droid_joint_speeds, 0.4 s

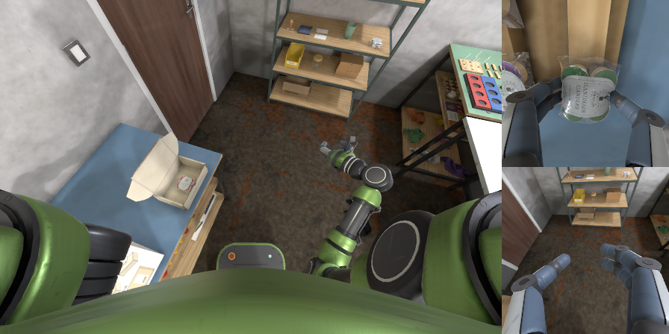R joints 33 -11 127 60 -83 53, 524 -330 1082, 85 -11 -51, -13 -99 0, 45, tips 0 -31 145, 12 30 146, -12 30 146. L joints 84 34 48 12 -43 157, 157 862 848, -5 2 -100, 38 93 0, 56, tips 0 38 145, 12 -35 146, -12 -36 146. Torso joints 709. Base. Head 0 62. Camera 96 3 1696, 47 0 -88, 0 -100 0

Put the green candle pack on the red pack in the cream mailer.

[0.00, 0.01, 0.02, 0.00, -0.01, 0.02, 0.65, 0.000, 0.000, 0.000, 0.000, 0.000, 0.000, 0.000, 0.000, 0.000, 0.00, -0.01, 0.04, -0.01, -0.03, 0.01, 0.70, 0.000, -0.004, 0.002, 0.000, 0.003, 0.002, 0.000, 0.002, 0.001, 0.014, 0.000, 0.000, 0.000, 0.00, 0.00]
